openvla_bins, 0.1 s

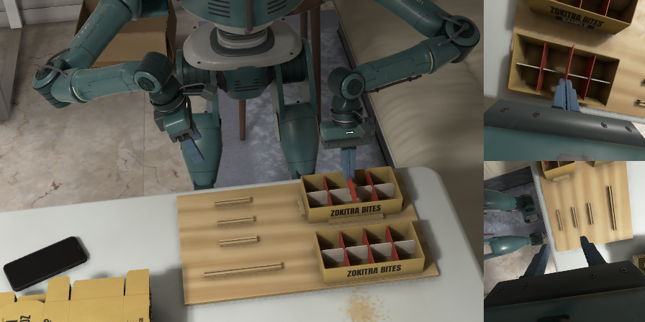R -94 -31 1663, 35 66 67, 12 67 -73, 60. L 235 28 1772, 8 92 39, -99 11 -5, 0. Base. Camera 1301, -4 -74 -67

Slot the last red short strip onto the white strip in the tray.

128 128 128 128 128 128 139 128 130 129 128 128 128 1 128 128 128
